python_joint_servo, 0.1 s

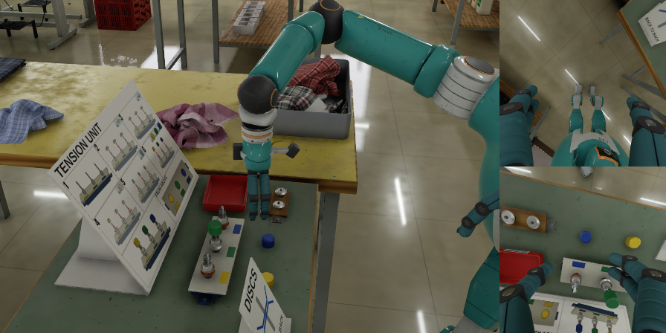R joints 122 102 -103 105 103 -77 -31, 463 -432 113, 1 0 -100, 55 84 0, 83, tips 0 -54 146, 12 46 146, -12 46 146. L joints 133 56 -71 103 -65 100 -9, 435 63 284, 0 0 -100, 0 -100 0, 126, tips 0 75 145, 12 -74 147, -12 -74 147. Torso joints 382. Camera 1033 243 734, -54 -66 -52, -77 63 0
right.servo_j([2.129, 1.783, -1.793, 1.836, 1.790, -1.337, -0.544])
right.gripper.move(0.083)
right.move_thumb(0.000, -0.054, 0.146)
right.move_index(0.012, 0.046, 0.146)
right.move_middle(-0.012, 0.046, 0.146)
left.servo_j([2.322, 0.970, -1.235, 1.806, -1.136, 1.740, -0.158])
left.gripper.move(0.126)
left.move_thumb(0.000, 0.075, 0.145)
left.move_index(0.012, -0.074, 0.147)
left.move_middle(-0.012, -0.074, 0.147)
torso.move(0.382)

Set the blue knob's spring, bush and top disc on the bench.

right.servo_j([2.126, 1.758, -1.793, 1.741, 1.813, -1.348, -0.878])
right.gripper.move(0.065)
right.move_thumb(0.000, -0.046, 0.146)
right.move_index(0.012, 0.033, 0.132)
right.move_middle(-0.012, 0.033, 0.132)
left.servo_j([2.320, 0.969, -1.236, 1.807, -1.137, 1.738, -0.158])
